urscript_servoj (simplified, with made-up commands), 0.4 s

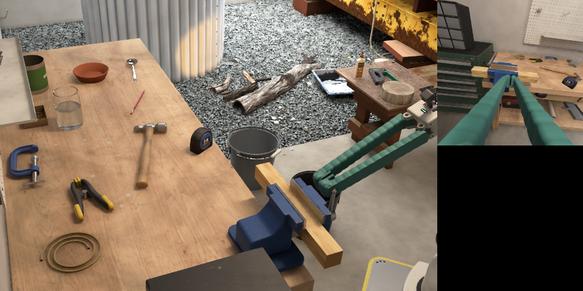R joints -28 -33 138 49 18 125, 467 332 999, 65 62 -44, 70 -72 0, 0. Torso joints 26. Camera 334 1344 1749, 32 -77 -55, -92 -39 2
servoj([-0.4966, -0.5759, 2.4049, 0.8583, 0.3223, 2.1842])
rq_move(255)
set_torso([0.026])

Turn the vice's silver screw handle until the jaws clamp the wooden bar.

servoj([-0.4763, -0.5760, 2.4049, 0.9198, 0.3455, 2.1122])
